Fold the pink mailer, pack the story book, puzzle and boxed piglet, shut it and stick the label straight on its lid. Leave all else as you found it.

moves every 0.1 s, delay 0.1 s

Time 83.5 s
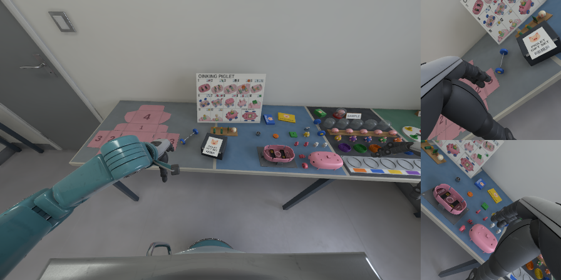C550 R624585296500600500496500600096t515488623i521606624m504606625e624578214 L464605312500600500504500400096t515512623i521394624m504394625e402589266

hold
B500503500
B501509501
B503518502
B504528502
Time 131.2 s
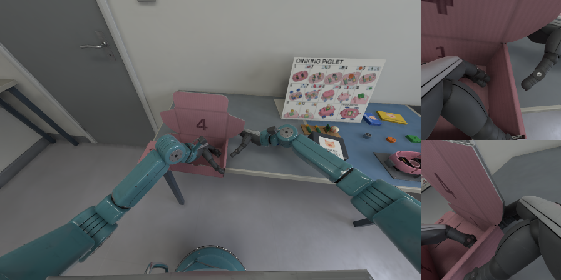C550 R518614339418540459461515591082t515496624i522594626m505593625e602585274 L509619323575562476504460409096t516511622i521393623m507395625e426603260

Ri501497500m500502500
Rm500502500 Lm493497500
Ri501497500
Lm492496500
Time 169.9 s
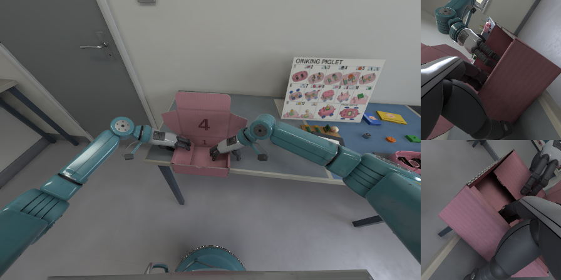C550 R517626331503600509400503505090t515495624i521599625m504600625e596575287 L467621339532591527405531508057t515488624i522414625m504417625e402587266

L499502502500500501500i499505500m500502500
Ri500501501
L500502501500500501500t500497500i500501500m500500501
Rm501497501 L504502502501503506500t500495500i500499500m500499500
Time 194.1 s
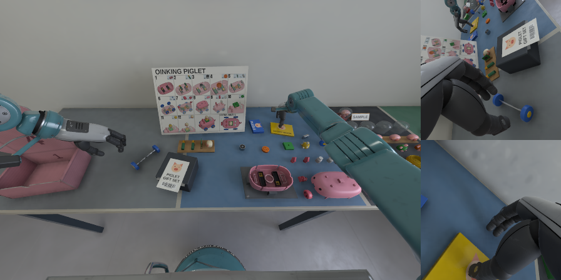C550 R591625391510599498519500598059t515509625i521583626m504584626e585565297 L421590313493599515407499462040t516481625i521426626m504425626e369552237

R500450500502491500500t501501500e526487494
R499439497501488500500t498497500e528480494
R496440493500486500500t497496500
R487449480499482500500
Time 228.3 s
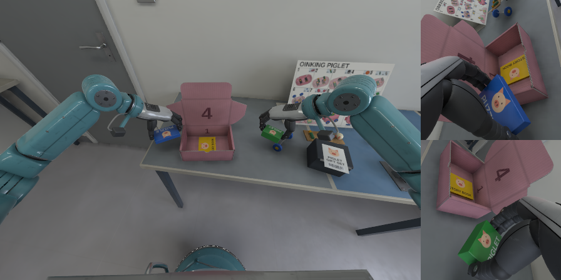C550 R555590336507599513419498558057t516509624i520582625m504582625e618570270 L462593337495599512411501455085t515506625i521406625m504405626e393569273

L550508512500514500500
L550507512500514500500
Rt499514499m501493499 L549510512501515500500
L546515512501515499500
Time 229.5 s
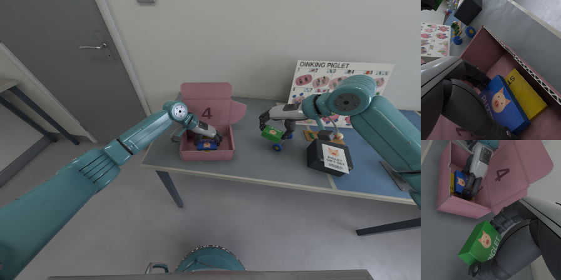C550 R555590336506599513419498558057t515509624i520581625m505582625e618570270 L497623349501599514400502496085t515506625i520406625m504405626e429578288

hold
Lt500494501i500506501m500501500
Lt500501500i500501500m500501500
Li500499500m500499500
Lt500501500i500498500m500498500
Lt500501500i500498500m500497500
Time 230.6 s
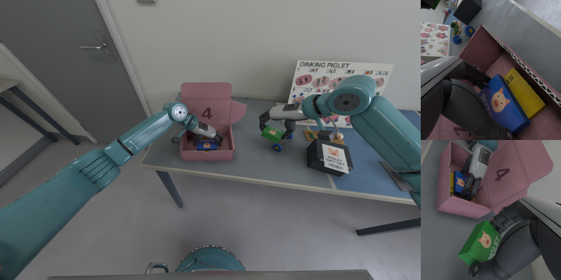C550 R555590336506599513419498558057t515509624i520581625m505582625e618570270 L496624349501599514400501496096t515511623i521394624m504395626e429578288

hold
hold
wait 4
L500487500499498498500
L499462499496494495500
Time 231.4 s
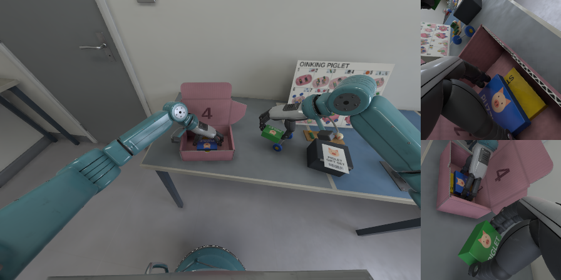C550 R555590336506599513419498558057t515509624i520581625m505582625e618570270 L496624349501599514400501496096t515512623i521394624m504394625e429578288

Rt501514499i500492499m500493499 L495444498494490492500e481485504
L488441497491486489500
R492501501500498500500 L478452497489483486500
R478503504500493500500 L468467497487480484500
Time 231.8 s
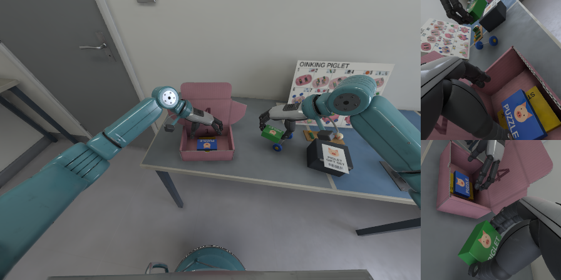C550 R555590336506599513419498558057t515509624i521581625m504581625e617570271 L493601347513599505403514478096t515512623i521394624m504394625e419573288

R464505507500489500500 L461479497486479483500
R454507509500486500500 L458484496486479483500
R450508510500485500500 L459486496486479483500
R449507510500485500500 L459487496486479483500
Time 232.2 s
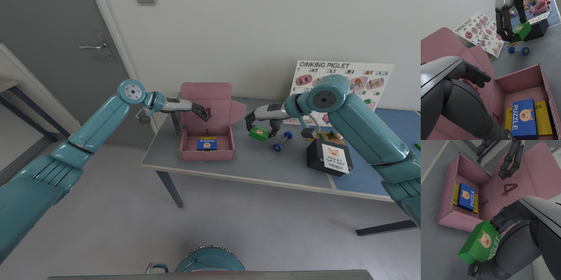C550 R542592338504599513411498546057t515509624i521581625m504581625e609573278 L480592345534594495418528450096t515512623i521394624m504394625e407576280

R449507510500485500500 L459488496486479483500
R450507510501485500500 L459488497486478483500
R450508510501485500500 L461488500487478483500
R450508510500485500500 L464489505487479483500e479500475
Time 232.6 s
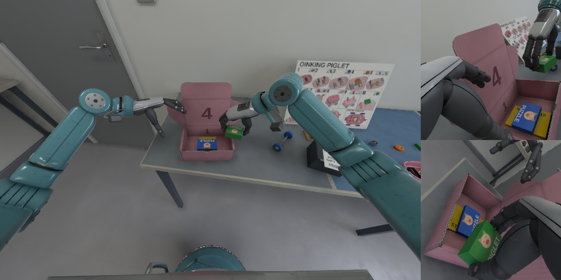C550 R520595342502599514403498525057t515509624i521581625m504581625e592574289 L464586343559580493447533422096t515512623i521394624m504394625e395579267

R453513510500485501500 L468491512486479483500
R459522511500485501500 L472492520486479483500
R471533511501488500500 L477493526487479483500
R486543509501493500500 L481494529487479483500
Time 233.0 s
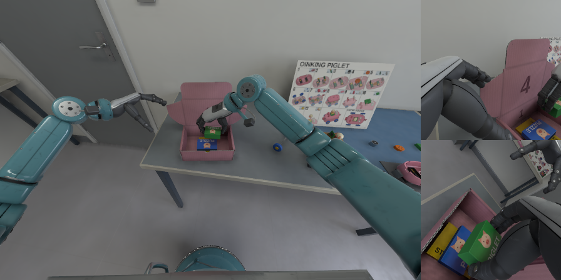C550 R500601346498599513400498503057t515509624i521581625m504581625e574573296 L450581348579562501482525405096t515512623i521394624m504394625e389579259

R498543505 L492498527486478483500
R502531502 L507504521486478483500
R501517500 L513506513490483487500
hold
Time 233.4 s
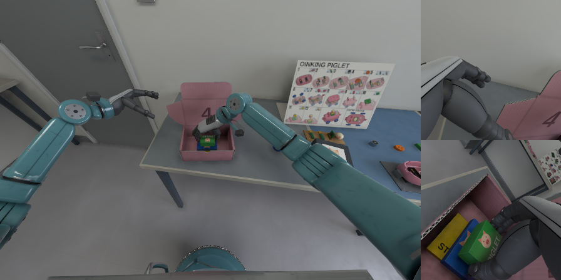C550 R496617349498599514400498496057t515509624i521581625m504581625e569577294 L447579359589542518517505402096t515512623i521394624m504394625e390580259

L502501501499498498500
L500500500
hold
Rt500507500i500496500m500497500 L500500500t500490501i500505501m500506500
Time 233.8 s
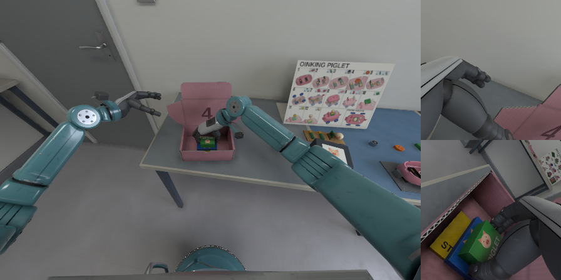C550 R496619349497599514400498497057t515509624i521581625m504581625e569578294 L449580361590537523524500403096t515512623i521394624m504394625e391582259

Rt500499500i500499500m500499500 Lt500485501i500511501m500512500
R500501500i500501500m500501500 Lt500485501i500512501m500513500
Rt500499500i500502500m500502500 Lt500488500i501512500m500512500
Rt500499500i500503500m500503500 Lt500487500i501511500m500512500
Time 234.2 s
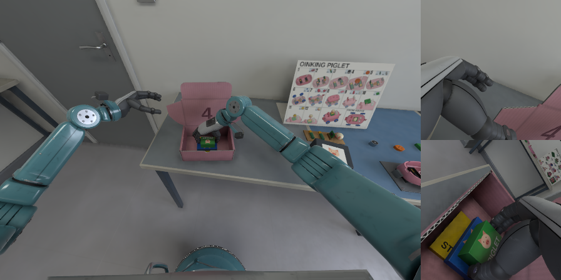C550 R496619349497599514400498497060t515507624i521582625m504582625e569578294 L449580361590537523524500403076t515497624i521406626m504406625e391582259

Rt500498500i500503500m500503500 Lt500487500i500511500m500512500
Rt500494500i500507500m500507500 Lt500489500i500512500m500512500
Rt500496500 Lt500497500i500511500m500511500
Lt500498500i500505500m500505500
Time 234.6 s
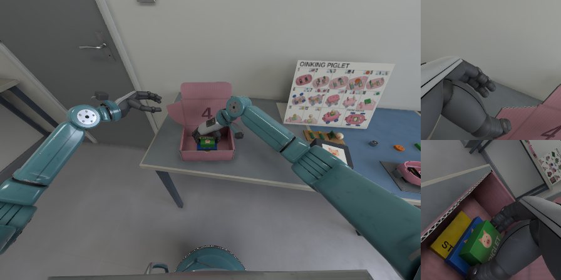C550 R496619349497599514400498497069t515504624i521588625m504588625e569578293 L449580361590537523524500403048t515483624i521420626m504420625e391582259

Lt500498500i500503500m500504500
Li500502500m501500500
Lt500499500m500501500
Lt500498500i500503500m500501500
Lt500499500i500500499
Li500499500
hold
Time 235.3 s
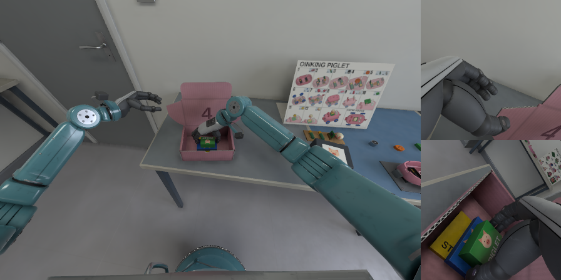C550 R496619349497599514400498497073t515503624i521590625m504590625e569578293 L449580361590537523524500403039t515481624i521427625m504426625e391582259

R500487499498502502500
R501465498495506506500
R508451498492512510500
R518451498489516512500
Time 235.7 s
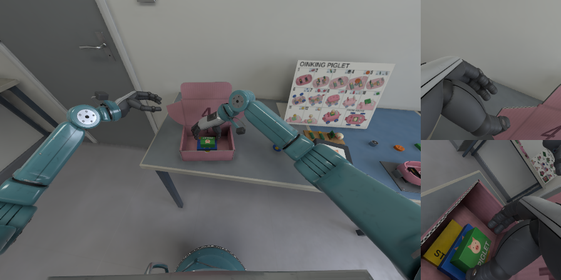C550 R496609348492599510400492503073t515503624i521590625m504590625e570577294 L449580361590537523524500403040t515481624i521425626m504426625e391582259

R527460498487519514500
R534472498486520516500
R538482498486521516500
R540486498486521516500
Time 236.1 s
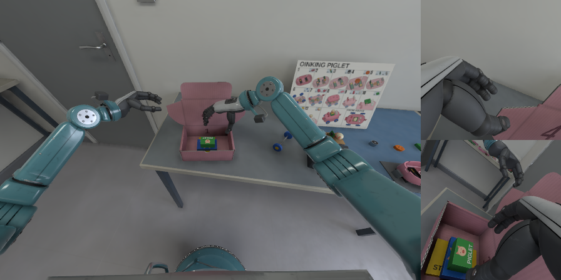C550 R510593347470595494411474538073t515503624i521590625m504590625e585579289 L449580361590537523524500403040t515481624i521425626m504426625e391582259

R540487497486521516500e534510474
R540488497486520516500
R540488497486520516500
R539489498486521516500
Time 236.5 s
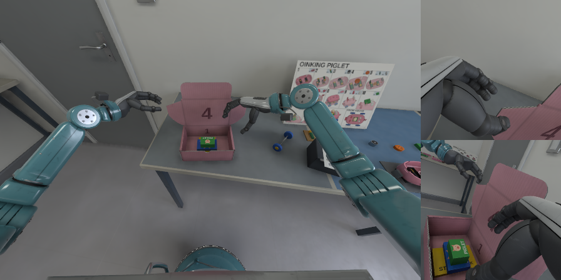C550 R524588346449585488431467565073t515503624i521590625m504590625e596582281 L449580361590537523524500403040t515481624i521425626m504426625e391582259

R537489502486521516500
R534489507486520516500
R529490514486520516500
R525492522486521516500
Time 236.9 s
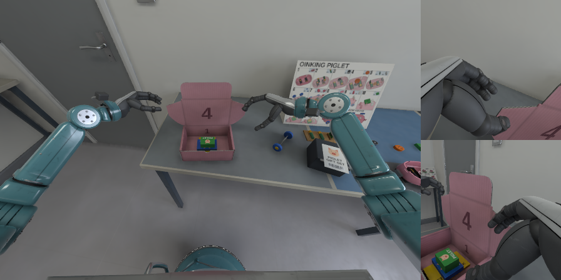C550 R540582349425566492467473590073t515503624i521590625m504590625e606585269 L449580361590537523524500403040t515481624i521425626m504426625e391582259

R521494528486521516500
R517495530486521516500
R506498526487521516500
R493504520487521516500
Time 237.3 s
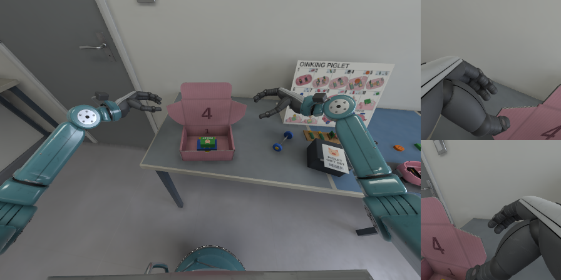C550 R546579360413549504497487599073t515503624i521590625m504590625e605586269 L449580361590537523524500403040t515481624i521425626m504426625e391582259

R487506512490516512500
R492503505495508506500
hold
hold
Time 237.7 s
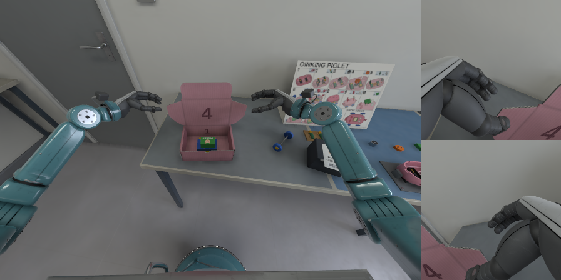C550 R542580365408537515516500599073t515503624i521590625m504590625e601590268 L449580361590537523524500403040t515481624i521425626m504426625e391582259

hold
R491504501t500505500i500495500m500495500 L508504501t500495500i500506500m500505500
R484507502 L516507503
R481509503500501500500t500505500i500495500m500495500 L520508504t500495500i500506500m500505500
R482508503t500505500i500495500m500495500 L520508504t500495500i500506500m500505500
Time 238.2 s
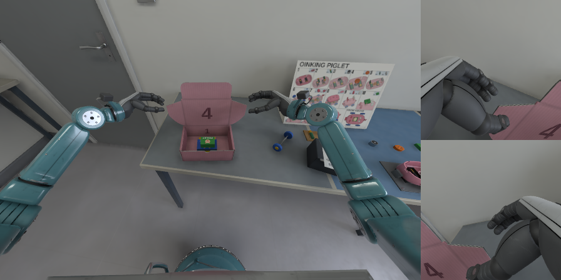C550 R538582365408537515516500599065t515506624i521586625m504586625e598591269 L453582362590537523524500403031t515477625i521430626m504430625e394584261

R481508502t500505500i500495500m500495500 L520508503t500496500i500506500m500505500
R482507503i500495500m500495500 L518508503t500496500i500506500m500505500
R489505502t500504500i500495500m500495500 L511505502t500495500i500506500m500505500
Rt500504500i500495500m500495500 Lt500495500i500506500m500505500
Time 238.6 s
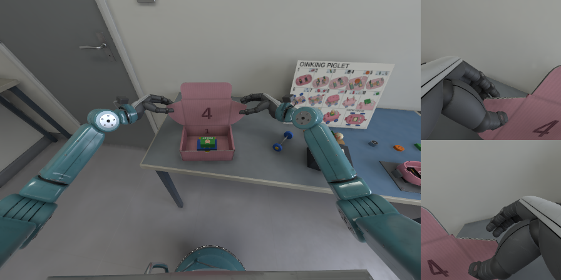C550 R531585366409537516517500599055t515511624i521581625m504581625e594593270 L460585364590537522524500403022t515473625i521436626m504435625e398586263

Rt500504500i500495500m500495500 Lt500495500i500506500m500505500
Rt500504500i500495500m500495500 Lt500495500i500506500m500505500
Rt500504500i501495500m500495500 L500500500t499495500i500506500m500505500
Rt500504500i501495500m500495500 Lt499495500i500507499m500505500
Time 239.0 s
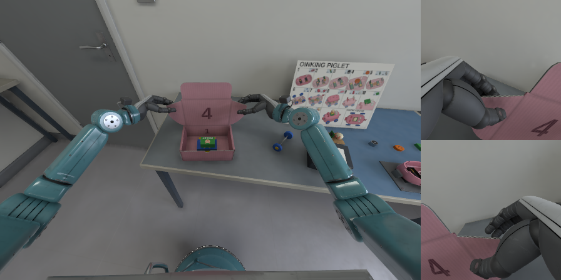C550 R530585366409537516517500599044t515516624i521574625m504574625e594593270 L461585364590537523524500403008t516466625i521444626m504442625e399586263

Rt500504500i500495500m500495500 Lt500495500i500505499m500505500
Rt500504500i500495500m500495500 Lt500495500i500502500m500505500
Rt500505500i500495500m500495500 Lt500497499i500503499m500501499
Rt500505500i500495500m500495500 Lt501491496i499507497m500502498
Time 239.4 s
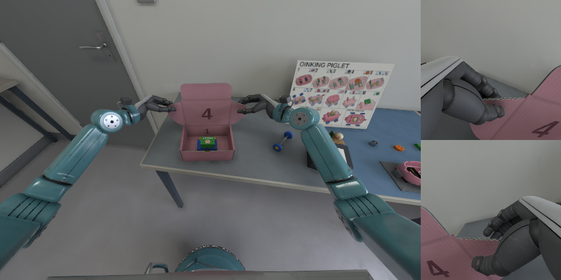C550 R530585366409537516517500599034t515520624i521569625m505569625e594593270 L461585364590537523524500403001t515463625i521448626m504446626e399586263

Rt500505500i500495500m500495500 Lt502486494i499511495m500504497
Rt500505500i500495500m500495500 Lt502484494
Rt500505500i500495500m500495500
Rt500505500i500495500m500495500 Li498510496
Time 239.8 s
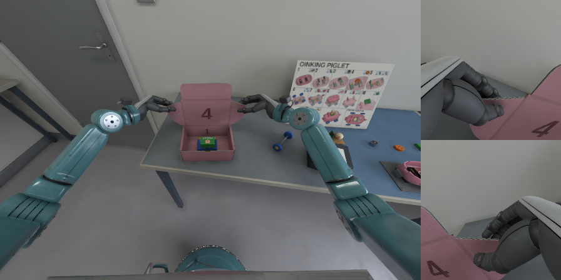C550 R530585366409537516517500599023t515525625i521563625m505563625e594593270 L461585364590537523524500403000t515462624i522449625m504447625e399586263

Rt500505500i500495500m500495500
Rt500505500i500494500m500495500
Rt500505500i500494500m500495500
Rt499505500i500494500m500495500
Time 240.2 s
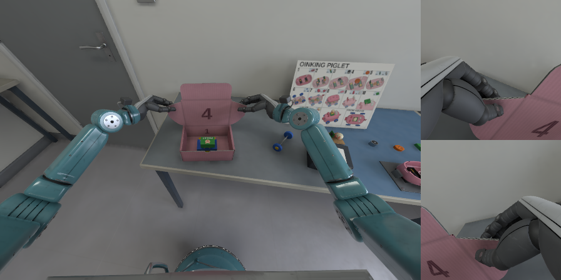C550 R530585366409537516517500599011t516531625i521557626m505557626e594593270 L461585364590537523524500403000t515461624i521449625m504447625e399586263

Rt499505500i500495500m500495500
R500500499499501500500t500505500m500500499 L500500499500498501500
R499500495499508500500 L501501495499492501500
R498501490500515500500t501506498i499495498m500497498 L502501490499485500500
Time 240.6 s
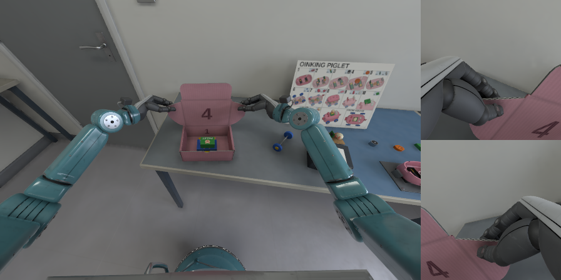C550 R530585366409537516517500598001t515536625i521552626m505553626e594593270 L461585364590538523525501403000t515461624i521449625m504447625e399587263

R497500487501519500500t501511496i499491496m500493498 L503501488500482500500
R496500488500520500500t501515494i499488495m500491497 L504501489500481500500
R495501489500519500500 L505501490500480499500
R494501489500519500500t502515495e465518483 L506501489500480499500t503486495m501506497
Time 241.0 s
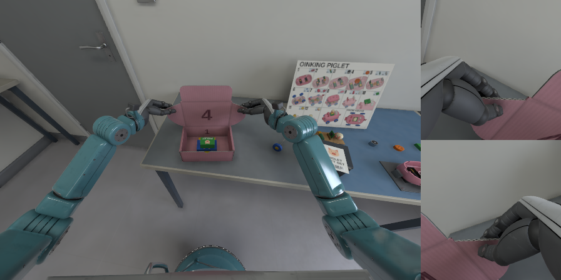C550 R530586363416538538541500591000t514538624i522550625m504553626e586602262 L462585360581538544547500412000t514461624i521449625m504445625e406596256

R493501489500520500500i498490496e470513486 L509501488500481500500
R490501488500520500500e474509489 L511502488500481500500
R487502487500519501500e475507491 L513503487500481500500e541514490
R484503487500519501500e475505494 L517503487500481500500e532508495
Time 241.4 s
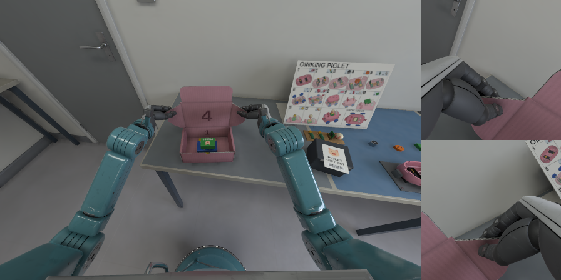C550 R529586359430538561566499576000t515539624i522550626m504553626e574608256 L463586356566538565570500429000t514460624i521449626m504445625e424606250

R479503487500519500500e473503499 L522504488500481500500e529504501
R475504487499517500500e473501503 L526505488499482499500t502488496i499513495e528502505
R477508485500513500500e484500501 L524509486499487499500e517501503
R482513482500507500500i497487495m500496498e498501497 L519514483500493500500e503501497
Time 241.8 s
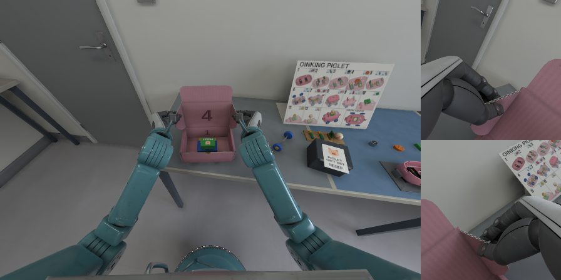C550 R524586354450537578584500554000t516538625i523552626m504551625e564609254 L469586352545537581588500452000t516461624i521447626m504447624e436609250

R487520479e511503490 L513520479i498514494m500503499e486501493
R493527479498497500500e517505483 L509526479498503500500e479502488
R496531482498493500500e521505478 L506531483497507500500e481503479
R497532484498491500500e523503478 L504533485498509500500e483504474
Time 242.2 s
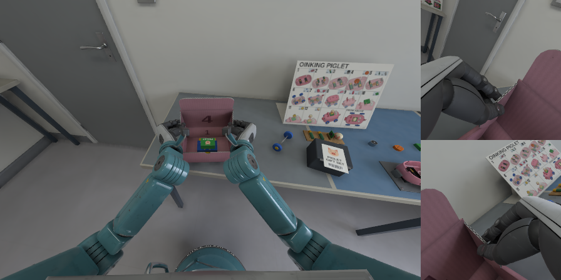C550 R521594344455536582588499548001t516538624i520555627m504553626e569611248 L472593343539536585591500458001t516461624i523444627m504446625e430610244

R497533487498490500500e524501481 L503534487498510500500
R497532491498491500500e522499484 L503533491498509500500
R497522496498493500500e514499491 L504523496498507500500
hold
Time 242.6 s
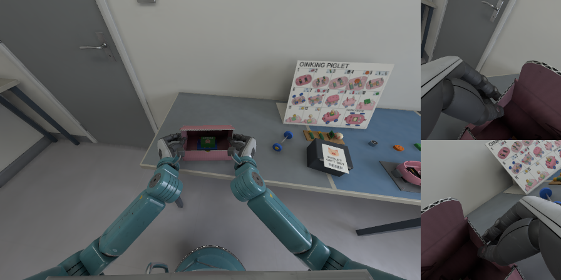C550 R522605339448537577583499556003t514536625i520555627m504552626e577611241 L472605337547536581586500450003t514463625i523444627m504446625e424610235

hold
Li497517493
Rt502513496i500488496m501496498 Lt502488496i497513495m500503498
Rt501504499i500496499m500499500 Lt501496499i499504499m500501500
Rt500499500i500501500m500501500 Lt500501500i500499500m500499500
